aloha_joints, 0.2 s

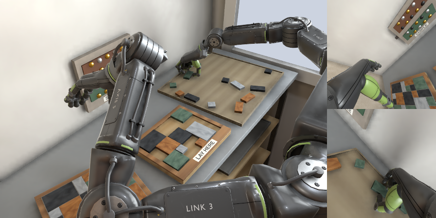R joints 85 50 -98 67 89 -38 5, 645 -351 11, 4 1 -100, 97 23 4, 21, tips 17 21 107, 17 72 107, 6 43 74, -10 40 66, -21 39 60. L joints 95 49 -64 112 55 -104 44, 513 259 275, 14 30 -94, -99 0 -15, 96, tips 15 12 123, 21 -106 124, 4 -106 125, -13 -107 122, -28 -104 102. Torso joints 368. Base. Camera 45 570 701, 50 -60 -63, -80 -60 -5
[1.655, 0.856, -1.110, 1.952, 0.958, -1.819, 0.768, 1.00, 0.015, 0.012, 0.123, 0.021, -0.106, 0.124, 0.004, -0.106, 0.125, -0.013, -0.107, 0.122, -0.028, -0.104, 0.102, 1.485, 0.881, -1.716, 1.161, 1.557, -0.667, 0.079, 0.22, 0.017, 0.021, 0.107, 0.017, 0.072, 0.107, 0.006, 0.043, 0.074, -0.010, 0.040, 0.066, -0.021, 0.039, 0.060, 0.368, 0.000, 0.000, 0.000]

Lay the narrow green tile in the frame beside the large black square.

[1.656, 0.856, -1.110, 1.952, 0.959, -1.819, 0.767, 1.00, 0.015, 0.012, 0.123, 0.021, -0.106, 0.124, 0.004, -0.106, 0.125, -0.013, -0.107, 0.122, -0.028, -0.104, 0.102, 1.480, 0.880, -1.716, 1.162, 1.552, -0.660, 0.082, 0.22, 0.017, 0.021, 0.107, 0.016, 0.072, 0.108, 0.006, 0.043, 0.074, -0.010, 0.040, 0.065, -0.021, 0.039, 0.060, 0.368, 0.000, 0.000, 0.000]
